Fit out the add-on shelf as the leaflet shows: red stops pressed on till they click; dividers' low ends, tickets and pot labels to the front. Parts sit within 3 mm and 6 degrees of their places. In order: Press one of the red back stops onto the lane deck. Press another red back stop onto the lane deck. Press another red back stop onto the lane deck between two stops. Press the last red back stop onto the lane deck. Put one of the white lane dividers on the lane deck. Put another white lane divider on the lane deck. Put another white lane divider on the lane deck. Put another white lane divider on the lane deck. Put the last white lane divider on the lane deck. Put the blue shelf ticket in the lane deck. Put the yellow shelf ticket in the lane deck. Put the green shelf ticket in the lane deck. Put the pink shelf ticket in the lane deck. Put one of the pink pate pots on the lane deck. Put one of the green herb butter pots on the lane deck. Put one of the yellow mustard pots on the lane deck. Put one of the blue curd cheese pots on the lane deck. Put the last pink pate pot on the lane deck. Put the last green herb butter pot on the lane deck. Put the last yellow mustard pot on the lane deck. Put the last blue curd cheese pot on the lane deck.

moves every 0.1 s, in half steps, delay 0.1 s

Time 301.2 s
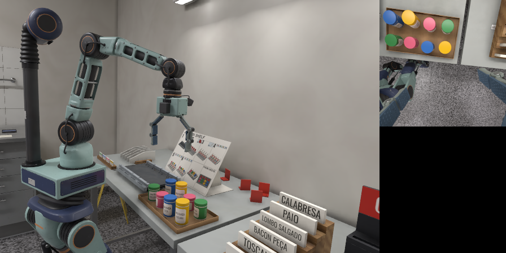C508 R484554476500600501584500446138e406464508

hold
B502498495
B509493483
B517485466
B524478451
B528473441
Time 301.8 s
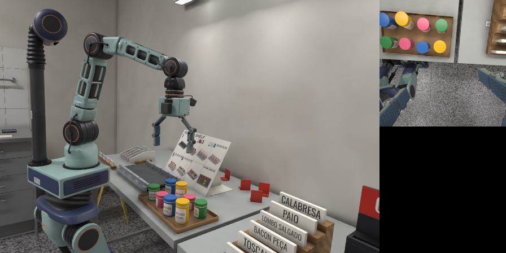C508 R489554469500600501579500438138e414464508

B531471435
B531470434
B529472438
B524477448
B519482460
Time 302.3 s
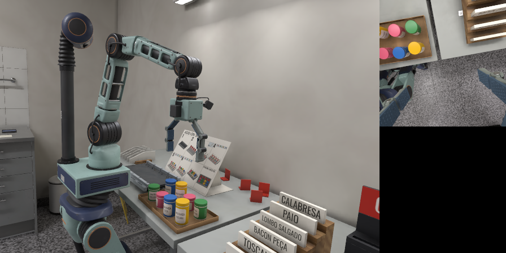C508 R498554448500600501562501422138e434464504

B512489476
B504496491
hold
hold
hold
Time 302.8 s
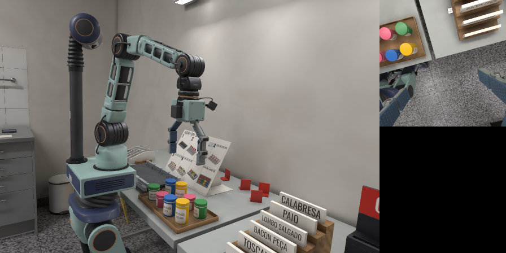C508 R499554443500600501559500419138e438464502

hold
hold
R507504510500494500460
R520508524501488498460
R538516544501478498460
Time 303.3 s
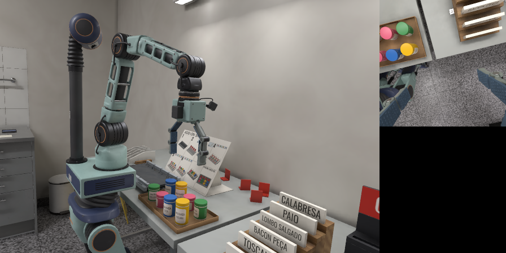C508 R501555446501600501562500422127e438464503

R550522560499470498460
R557526570499466498460
R562526574499462496460
R562526574499462496460
R560528575499462496468
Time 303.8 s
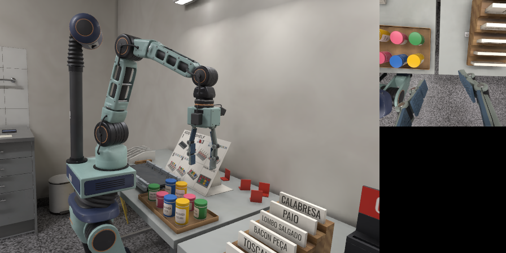C508 R516561464503600500584498446057e442464505

R560528575499462496500
R562526574499462496500
R561524571499464496500
R562526574499462496500
R560528575499462496500
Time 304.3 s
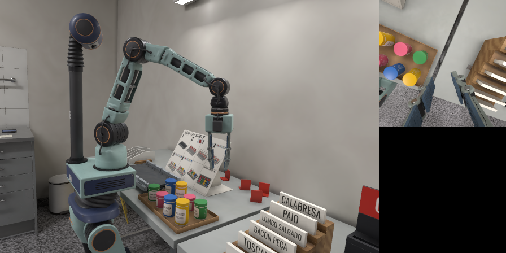C508 R533569485506600500598494480039e450467506

R560528573497464495500
R560526575497462495500
R560526573497462495500
R560526573497464495500
R562526574497464495500
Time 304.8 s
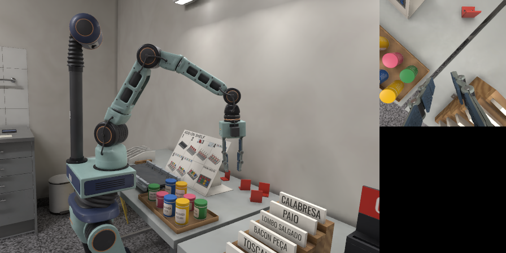C508 R550576505509600500598491515039e463472508

R562526576497462495500
R559528573497462495500
R560528573495462495500
R561526571495464495500
R559526573495464495500
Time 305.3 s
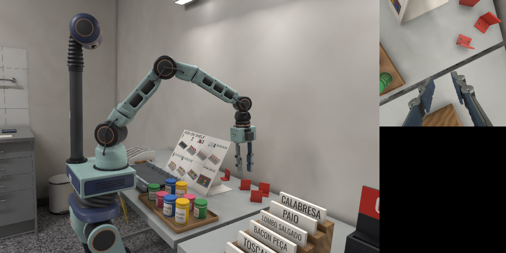C508 R566584526512599500586489550039e477482512

R559526573495464495500
R562528576495462496500
R562528574495462496500
R559528571495464495500
R559526573495464495500
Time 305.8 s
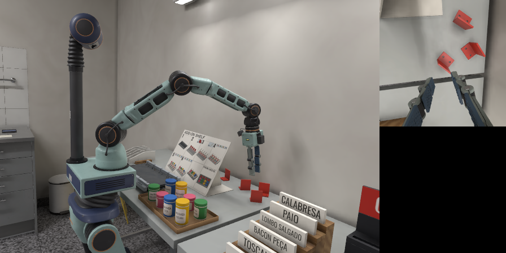C508 R583591546515599500563491577039e492498521

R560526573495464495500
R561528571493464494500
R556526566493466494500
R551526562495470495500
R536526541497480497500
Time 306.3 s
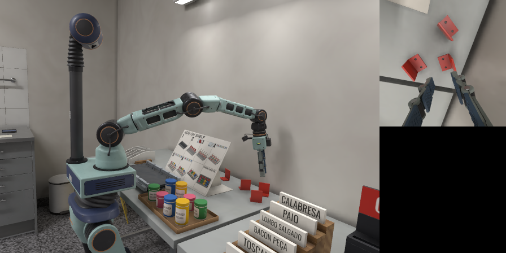C508 R598598565518598500534494594039e503523535

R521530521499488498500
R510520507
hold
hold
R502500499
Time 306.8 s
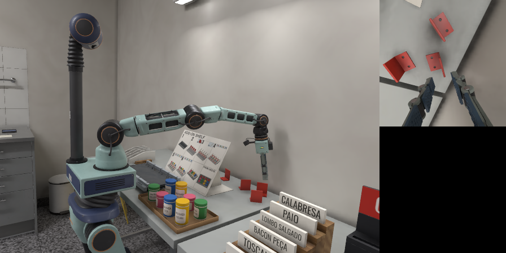C508 R601603568519598500529494596039e505531539

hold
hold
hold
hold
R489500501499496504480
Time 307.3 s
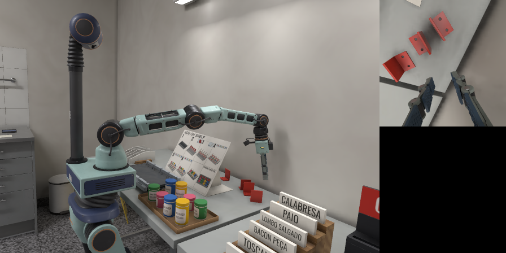C508 R601603568519598501529494596039e505531538

R474502503498492508500
R453504505498486514500
R436508507497480518500
R429514507498478520500
R434520506498480520500
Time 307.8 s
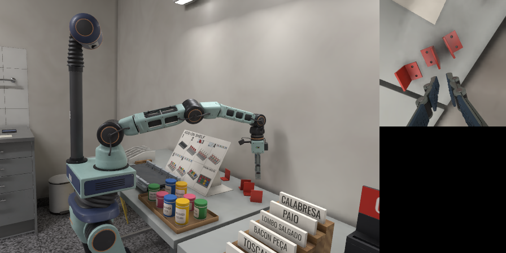C508 R587605569506600500515499599019e503523536

R462536502499488512500
R487552503
R498550499
R500536500
R500518500
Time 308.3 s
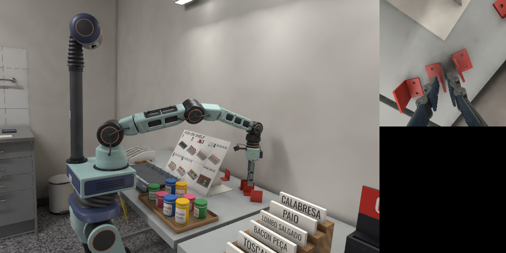C508 R582616570501600500510500600019e504525535

hold
R500500500
R500500500502500501480
hold
hold
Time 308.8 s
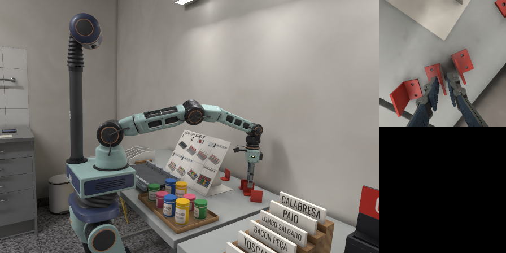C508 R582616570501600501510499600013e504526535

hold
hold
hold
hold
hold
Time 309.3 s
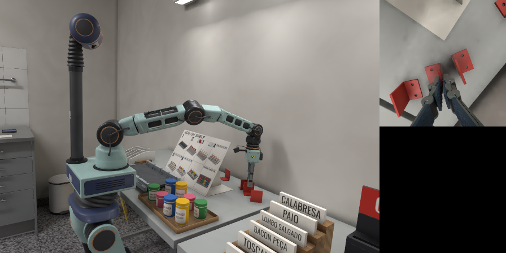C508 R582617570501600501510499600003e504526535

R497488497500502500500
R491472489500510500500
R475454470500530500500
R458444451499550502500
R448438442499560502500e461406454
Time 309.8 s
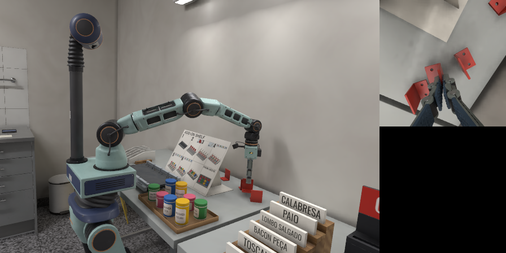C508 R577608563501600500532499595003e500512529

R446436441499562502500e454410458
R445438443501562502500e447416468
R440440446501564502500
R434444452499566502500
R429448463499566502500
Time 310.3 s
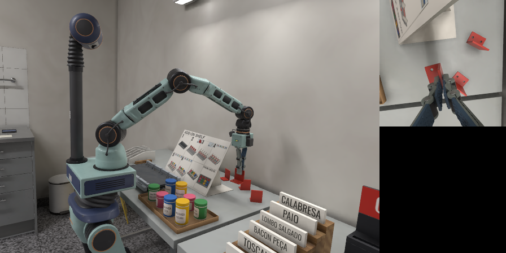C508 R561591548501600501580499559003e484488521

R421454478499564502500
R415460486499564502500
R407466499499564504500
R403474512501564504500
R400482524501564502500
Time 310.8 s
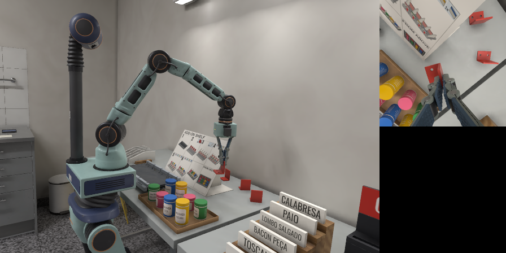C508 R537581545501600500600499502003e462471522

R399488534499562502500
R403496543499564502500
R409502551501564502500
R414508555501564502500
R414512561501566502500
